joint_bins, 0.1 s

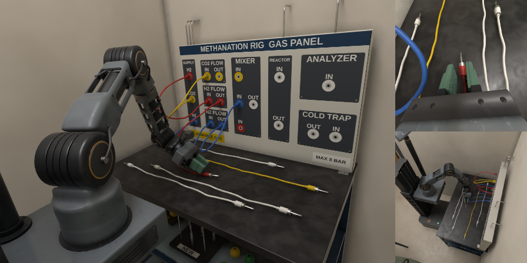R joints -22 53 103 116 -66 155, 490 10 42, 12 -84 -53, -99 -14 -1, 22. Torso joints 512. Base. Camera -156 -483 485, 74 57 -35, 58 -81 -10

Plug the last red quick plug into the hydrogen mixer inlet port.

129 132 126 126 129 130 58 128 128 128 128
